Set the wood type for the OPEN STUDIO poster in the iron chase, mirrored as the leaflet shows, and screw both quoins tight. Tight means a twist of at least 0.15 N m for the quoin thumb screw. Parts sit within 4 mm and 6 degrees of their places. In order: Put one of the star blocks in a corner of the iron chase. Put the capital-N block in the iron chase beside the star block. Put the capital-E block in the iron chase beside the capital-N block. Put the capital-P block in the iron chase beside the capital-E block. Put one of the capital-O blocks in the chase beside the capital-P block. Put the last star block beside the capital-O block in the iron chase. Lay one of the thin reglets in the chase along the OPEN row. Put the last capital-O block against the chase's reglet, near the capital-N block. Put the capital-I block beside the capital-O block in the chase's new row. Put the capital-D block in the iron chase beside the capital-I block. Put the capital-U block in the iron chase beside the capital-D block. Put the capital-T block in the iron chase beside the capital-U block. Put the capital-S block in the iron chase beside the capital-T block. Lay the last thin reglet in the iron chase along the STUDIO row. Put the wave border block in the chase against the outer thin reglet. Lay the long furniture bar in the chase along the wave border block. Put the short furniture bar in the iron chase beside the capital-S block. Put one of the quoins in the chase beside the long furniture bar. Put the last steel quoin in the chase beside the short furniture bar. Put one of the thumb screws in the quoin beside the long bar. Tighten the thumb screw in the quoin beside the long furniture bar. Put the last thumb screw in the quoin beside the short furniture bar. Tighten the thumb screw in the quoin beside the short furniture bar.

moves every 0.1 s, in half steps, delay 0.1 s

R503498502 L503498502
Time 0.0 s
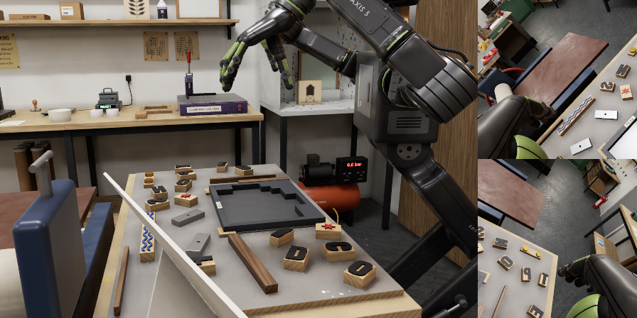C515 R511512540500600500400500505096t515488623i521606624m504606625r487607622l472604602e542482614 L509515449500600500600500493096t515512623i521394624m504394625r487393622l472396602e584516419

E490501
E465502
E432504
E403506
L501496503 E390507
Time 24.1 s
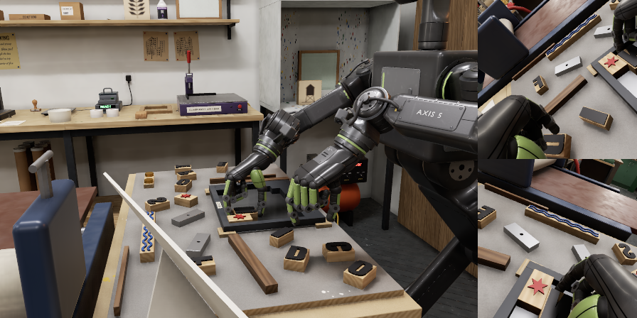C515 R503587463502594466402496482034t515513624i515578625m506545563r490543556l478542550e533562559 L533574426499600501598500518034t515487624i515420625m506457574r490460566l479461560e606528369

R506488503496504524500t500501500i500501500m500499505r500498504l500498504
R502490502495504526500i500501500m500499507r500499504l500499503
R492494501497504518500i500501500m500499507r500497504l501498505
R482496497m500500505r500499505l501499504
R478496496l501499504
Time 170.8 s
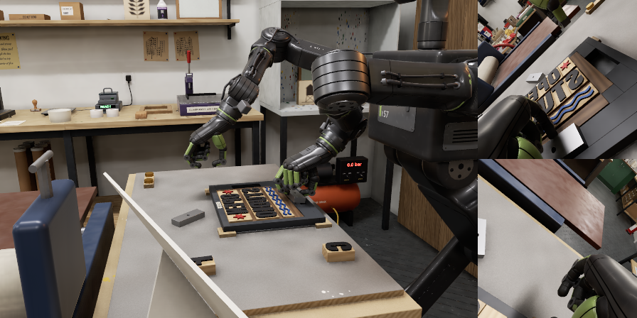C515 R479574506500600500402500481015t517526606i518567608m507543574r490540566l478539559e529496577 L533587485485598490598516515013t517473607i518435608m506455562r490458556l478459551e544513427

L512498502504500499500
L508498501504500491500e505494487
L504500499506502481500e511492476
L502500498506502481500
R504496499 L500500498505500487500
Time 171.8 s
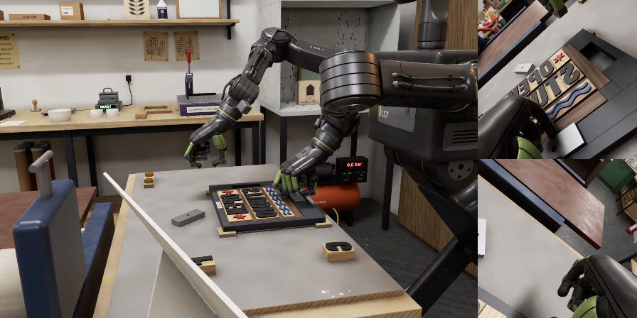C515 R479574506500600500402500481015t517526606i518567608m507543574r490540566l478539559e529496577 L533588485498600498599502515013t517473607i518434609m506455562r490458556l478459551e546513419

R498504469498520502500 Lt500498499i501503499
R494506454496526501500t499496500 Lt500501500i500499500r500501500
R491508448494532501500 Lt500504500i500497500r500501500
R491510439491540502500 L502494498t499506501i499495500
R490510433491544502500 L502490500t499504500i499495500m500501505r500500503l500500503
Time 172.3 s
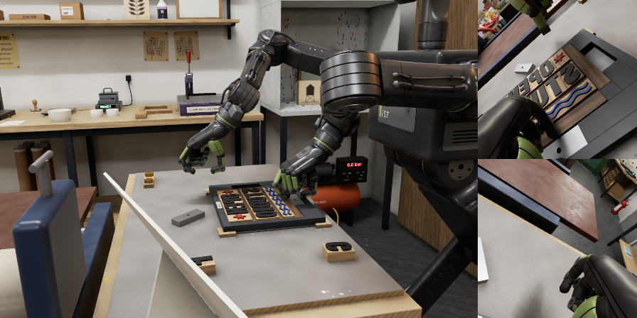C515 R477576497500600497400500500023t516521606i517573608m507543574r490540566l478539559e526498567 L533588485498600498599502515015t517474607i518433609m506455562r490459556l478459551e547513419

R488508424493548505500 L502480500m500501506r500501504l500501503
R486508420493552507500e495546393 L502470500i500499499m500499507r500501507l501502506
R490510425493548507500e503548397 L502460498m500500506
R492512433493544505500e510552402 L503454496500502500500m500500505r500500504l501501504
R493510442495536505500e516554415 L506452479500508500500r500500502
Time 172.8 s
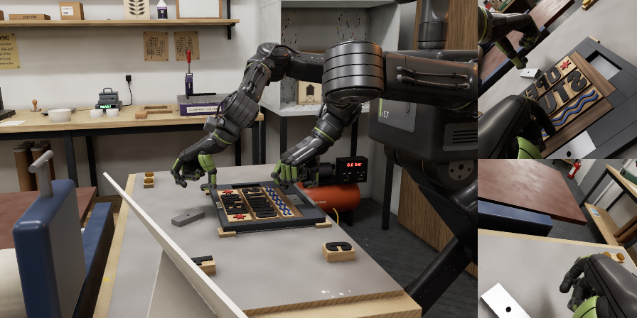C515 R473579477493599491410498543023t516521606i517573608m507543574r490540566l478539559e524507540 L533582485498600498599502515021t516478607i517429608m506456571r490460563l479461557e547509418

R495512452495530505500e517554428 L508452457500516500500m500500502r500500502
R497510463497524506500e519550442 L511454429500526498500
R499510473497520506500e519542453 L517458408500534498500e607470363
R501506486e511526472 L522474392500540498500e641482355
L521488388500542500500e664510364
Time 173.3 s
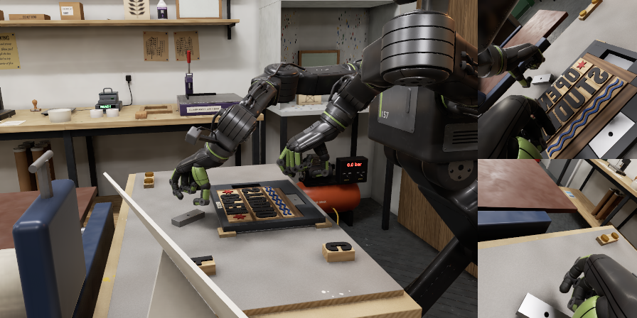C515 R471583464486599490426497567023t516521606i517573608m507543574r490540566l478539559e528520522 L536569467499600499600501493021t516478607i517429608m506456574r490460566l479461559e563500396

R502498502500500500500 L520498394500542500500e669538387
L519500400500540498500e666546417
L518498402500538498500e654548447
L517498408500536500500
L515498419500534500500
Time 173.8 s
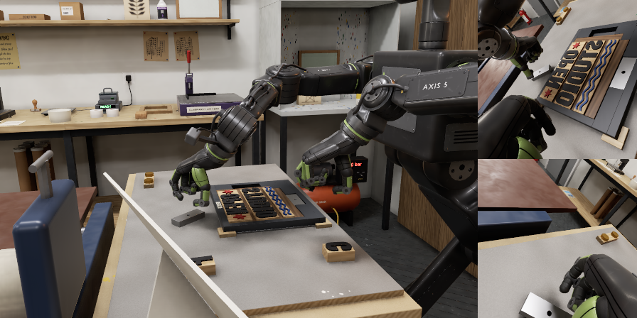C515 R471583464486599490426496567023t516521606i517573608m507543574r490540566l478539559e529521521 L541569439500600500590500457021t516478607i517429608m506456574r490460566l479461559e606508369

L512498437498526500500
L507498461498516500500
L503498484498508500500
hold
hold
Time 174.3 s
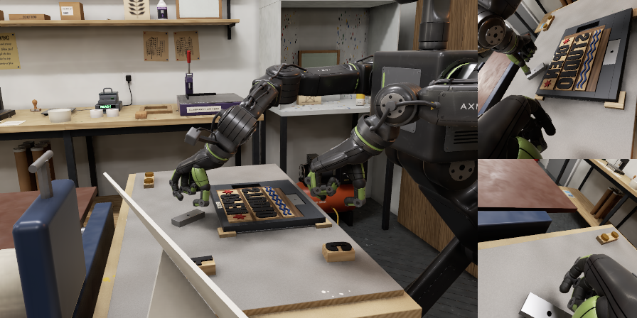C515 R471583464486599490426496567023t516521606i517573608m507543574r490540566l478539559e529521521 L543569427500600500582501443021t516478607i517429608m506456574r490460566l479461559e623517367

hold
hold
hold
R499496504
hold
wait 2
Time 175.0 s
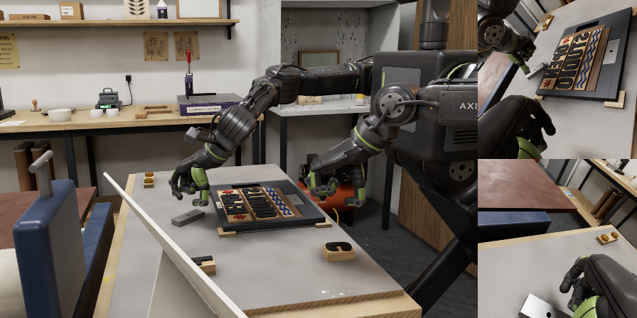C515 R471583464486599490426496567023t516521606i517573608m507543574r490540566l478539559e529521521 L543569427500600500582500443021t516478607i517429608m506456574r490460566l479461559e623516367

R501512504
R501524506e500532498
R499534506e502546498
R499536504500502502500e507542495
R502528502e507532493
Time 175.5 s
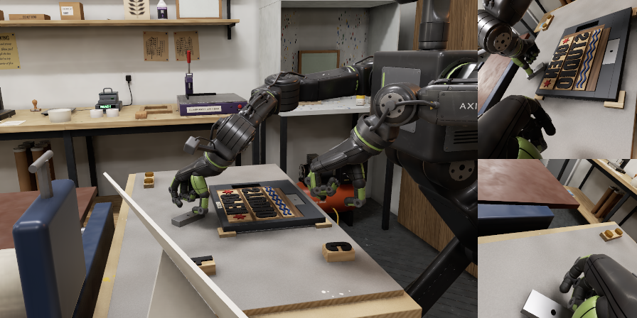C515 R470589465486599490426496567023t516521606i517573608m507543574r490540566l478539559e529527522 L543569427500600500582500443021t516478607i517429608m506456574r490460566l479461559e623516367

R502516502e505520495
R504508503
R504502503
hold
hold
R502498502t501506500i500494500
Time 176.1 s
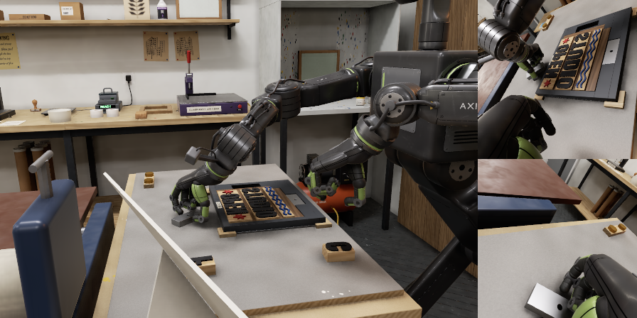C515 R471592465485598490427496568023t516521606i517573608m507543574r490540566l478539559e529532521 L543569427500600500582500443021t516478607i517429608m506456574r490460566l479461559e623516367

R502500502i500498500
Rt500504499i500497499m500500499r500500499l501500499e503508496
Rt501507500i501495500m499500500r500501500l501500500
Rt500496500i501495500
Ri501496500l500500501
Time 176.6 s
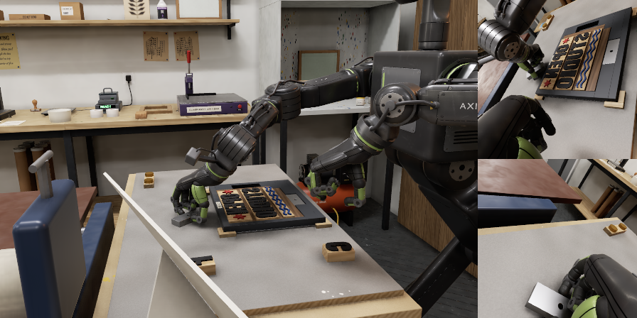C515 R471593465485598490427496568014t517527606i517568608m506543574r490540566l479539559e530532521 L543569427500600500582500443021t516478607i517429608m506456574r490460566l479461559e623516367

Rt500500499i500498499
Rt500506499i500495498m501500497r500500497l500500498
Rt501510497i501492496
R504496501m500500497r500500497l501500497
R502484500t501509497i502491496m500500497r500500497l501501497e502500500
